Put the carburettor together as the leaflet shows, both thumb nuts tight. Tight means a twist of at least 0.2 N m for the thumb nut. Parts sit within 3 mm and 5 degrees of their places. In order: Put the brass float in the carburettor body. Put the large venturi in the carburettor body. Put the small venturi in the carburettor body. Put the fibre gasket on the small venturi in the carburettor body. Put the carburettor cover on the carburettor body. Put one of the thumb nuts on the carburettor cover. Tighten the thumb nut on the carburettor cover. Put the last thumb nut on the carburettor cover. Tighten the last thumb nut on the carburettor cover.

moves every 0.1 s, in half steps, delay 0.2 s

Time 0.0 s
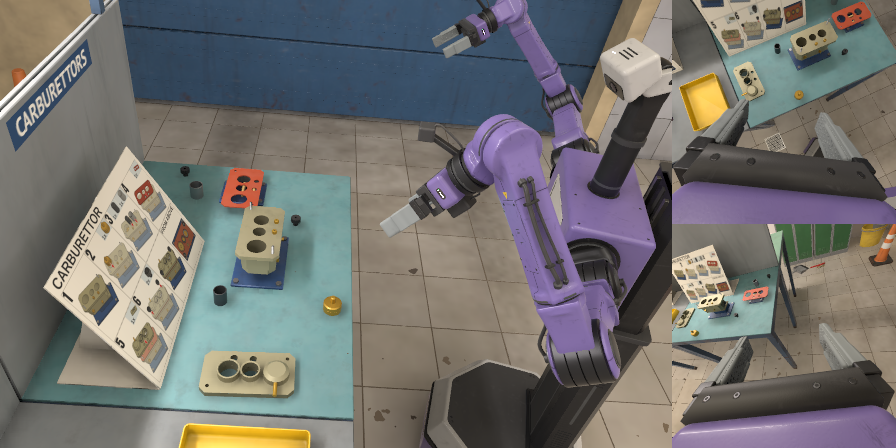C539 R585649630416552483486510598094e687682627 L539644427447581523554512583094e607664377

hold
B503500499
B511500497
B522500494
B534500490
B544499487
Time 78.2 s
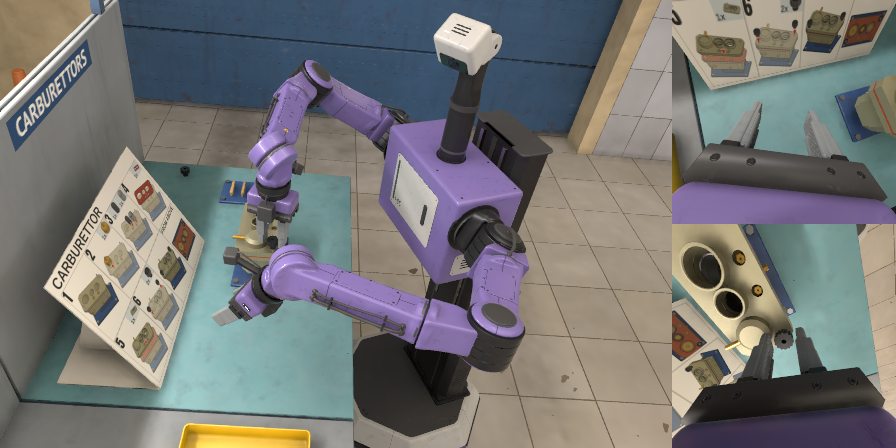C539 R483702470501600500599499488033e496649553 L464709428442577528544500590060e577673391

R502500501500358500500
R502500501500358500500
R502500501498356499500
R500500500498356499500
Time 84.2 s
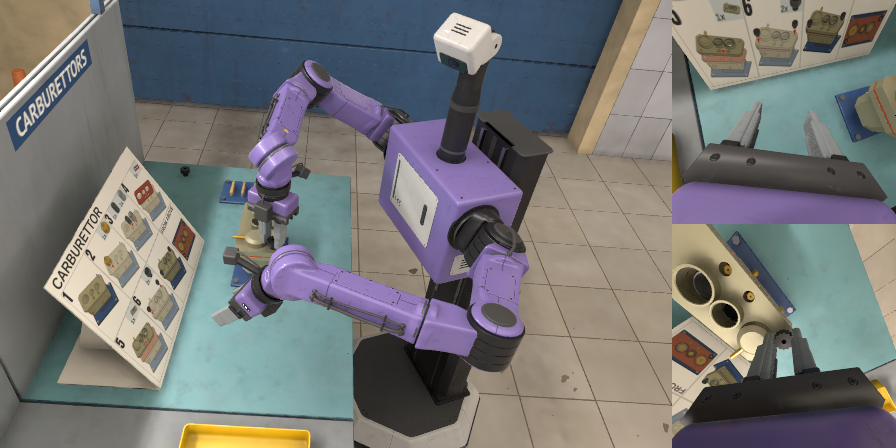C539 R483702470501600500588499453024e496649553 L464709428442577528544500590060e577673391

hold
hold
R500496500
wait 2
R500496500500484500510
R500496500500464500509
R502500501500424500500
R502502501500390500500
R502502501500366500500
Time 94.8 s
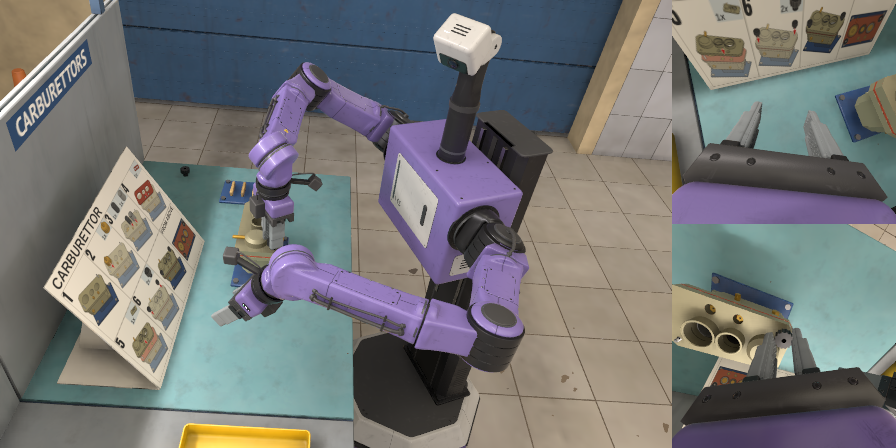C539 R483702470501600500535500406024e495650553 L464709428442577528544500590060e577674391

R500498500500644500500
R500498500500644500500
R500498500503642500500
R500498500503644500500
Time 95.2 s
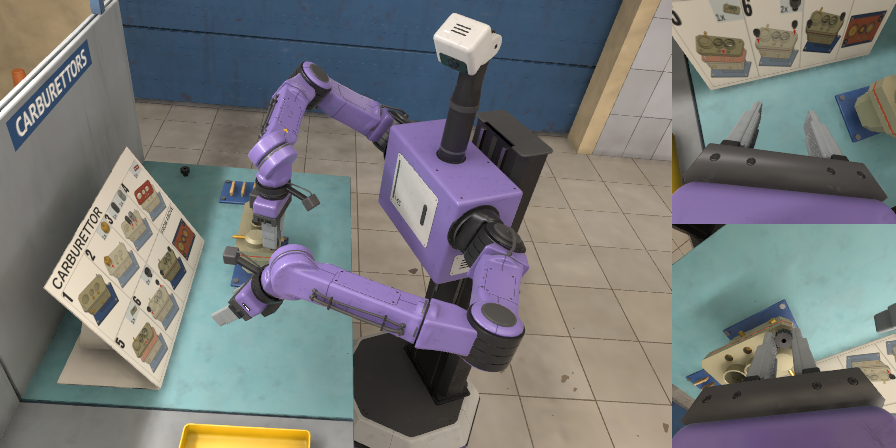C539 R483702470501600499453500412024e495650554 L464709429442577528544500590060e577673391

R500498500503644500500
R501498498500644500500
R501498498500644500500
R501498498500644500500
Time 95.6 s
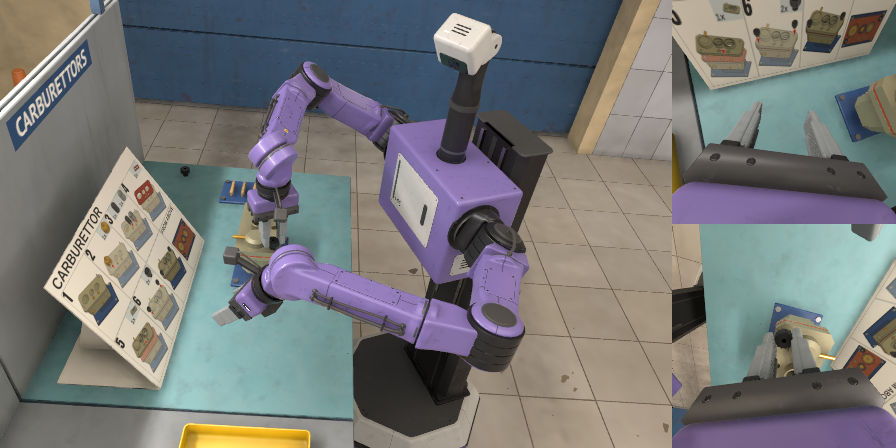C539 R483702470501600500402501478024e495650553 L465709428442577528544500590060e577673391

R500498500500644500500
R500498500500644500500
R500498500500644500500
R500498500501644498500
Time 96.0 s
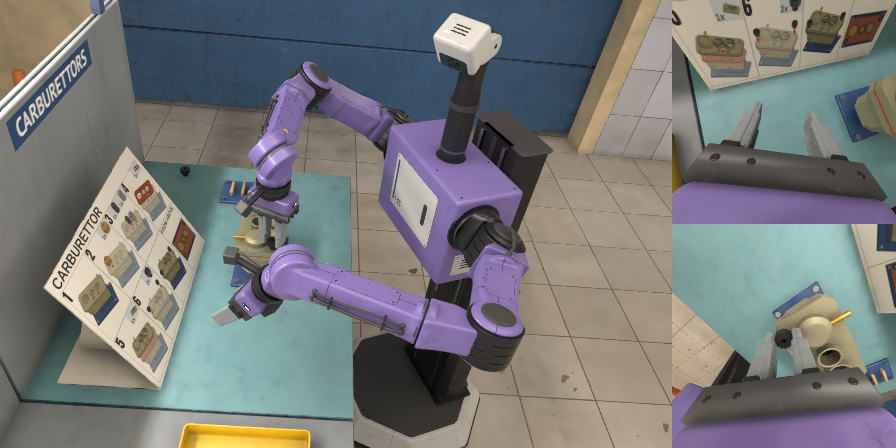C539 R483702470501600500420501560024e495650554 L464709428442577528544500590060e577673391

R500498500501644498500e505494496
R500498500503644500500
R500498500502642501500
R500498500502642501500
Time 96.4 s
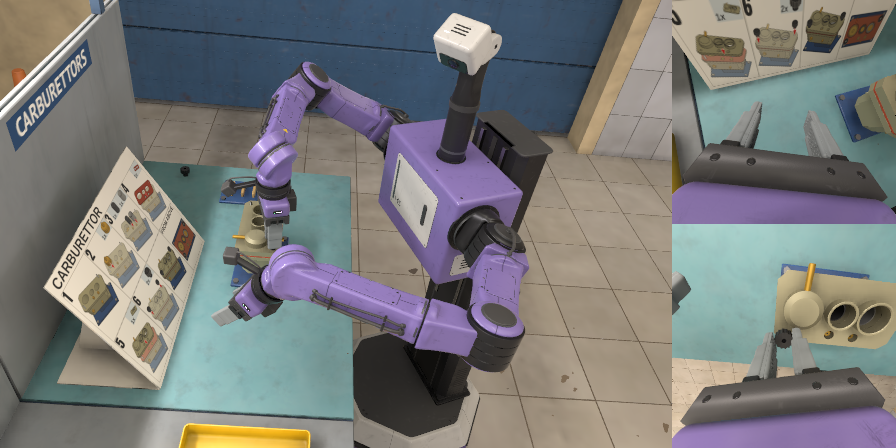C539 R483702470501600499493501600024e495649554 L464709428442577528544500590060e577674391

R500498500503644500500
R500498500503644500500
R500498500503644500500
R500498500501644498500
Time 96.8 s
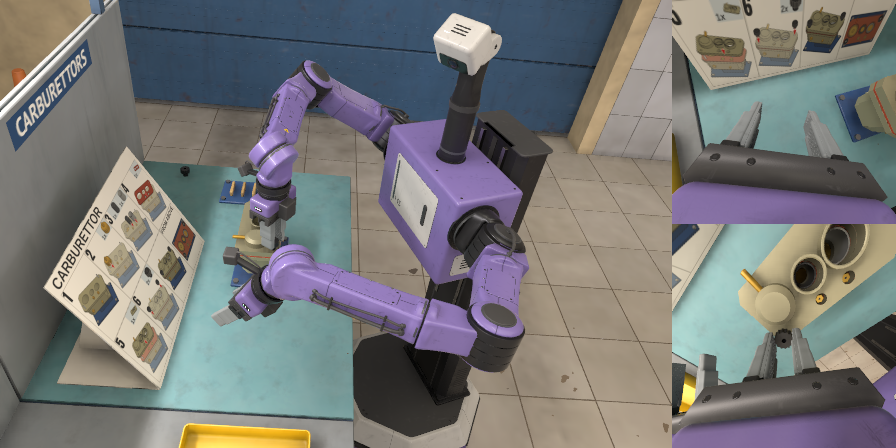C539 R483702470501600500571500571024e496649553 L464709428442577528544500590060e577674391

R500498500501644498500
R500498500501642498500
R500498500501622498500
R500498500500594500500
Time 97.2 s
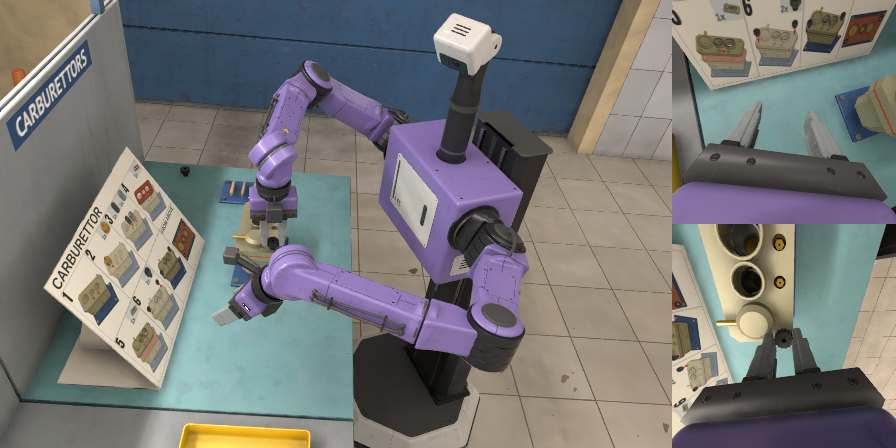C539 R483702470501600500600499494025e496649553 L464709428442577528544500590060e577674391

R500498500500556500500
hold
hold
hold
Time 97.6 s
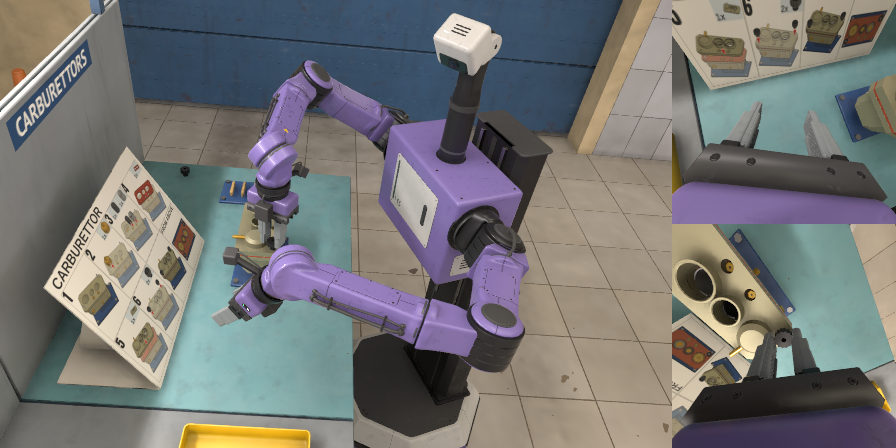C539 R483701470501600500589499453024e496649553 L464709428442577528544500590060e577674391

R502500501500502500510
hold
hold
hold
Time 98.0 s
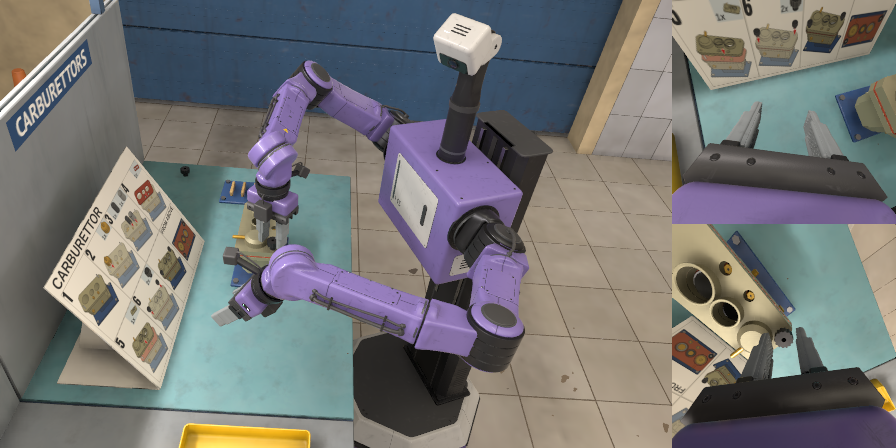C539 R483701470501600500588499453034e496649553 L464709428442577528544500590060e577674391

R500498500
R500490500500490500500
R499480502500480500500
R498468503500464500500
R493460510500452500500
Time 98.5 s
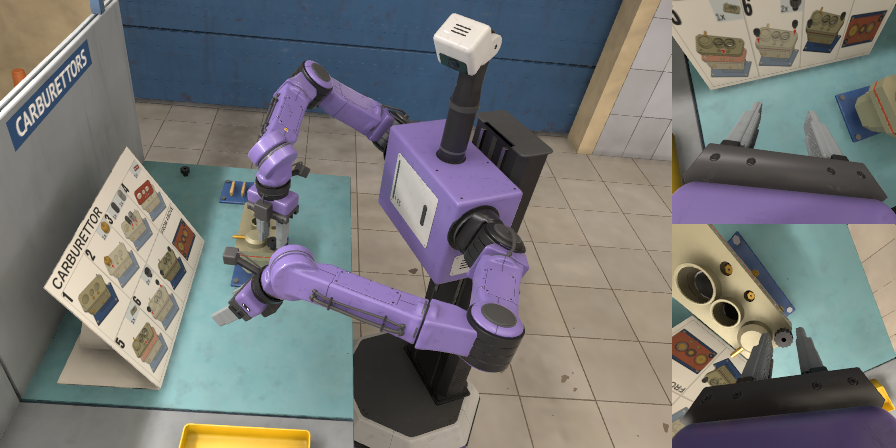C539 R483700470501600500590499457034e496648553 L464709428442577528544500590060e577674391

R469462537500442500500
R445470567500438500508
R424486593500436500500
R417498603500434500500
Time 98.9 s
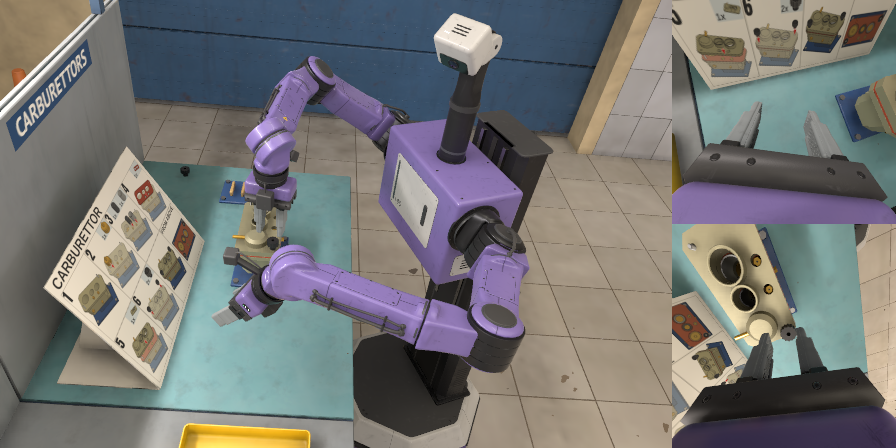C539 R479694475501600500599499487041e497646557 L465709428442577528544500590060e577674391

R417508608502432501500
R418512606502432501500
R422516607502434501500
R422518607502436501500
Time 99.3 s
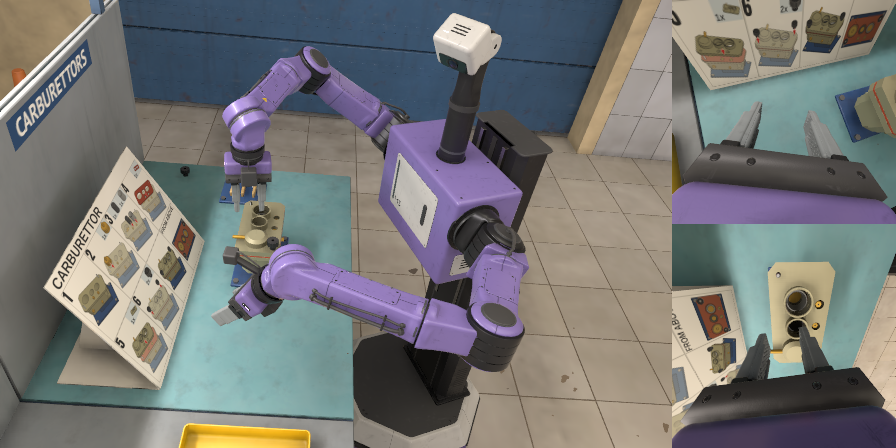C539 R464694493501600500596499526042e494647571 L464709429442577528544500590060e577674391

R423522609502436501500
R423524609502436501500
R425526609502436501500
R427528607502438501500
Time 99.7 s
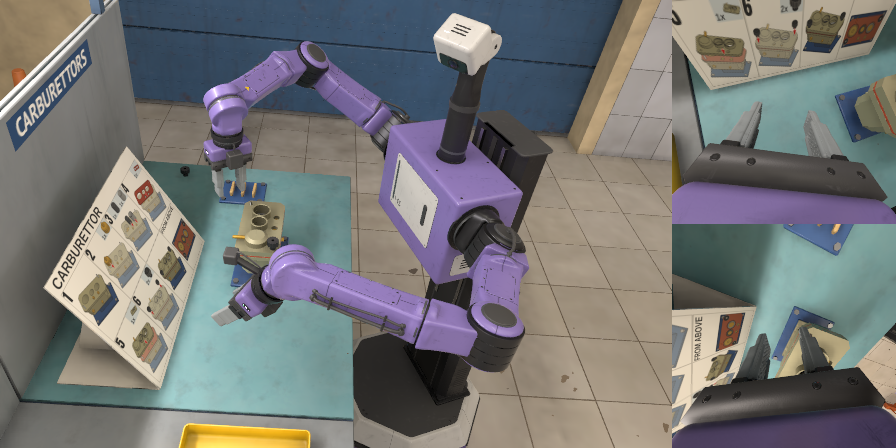C539 R451698512500600500579500561042e493649584 L464709429442577528544500590060e577674391

R428528608502438501500
R430530610500440500500
R430532610500440500500
R430534610500440500500
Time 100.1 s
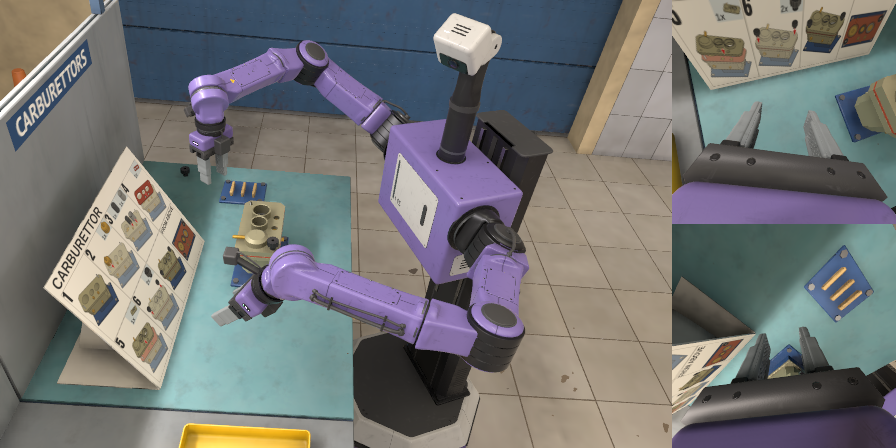C539 R438703531500600500552500586042e493653594 L464709428442577528544500590060e577674391

R433536609500440500500
R434538610500442500500
R435540609500444500500
R437540607502444501500
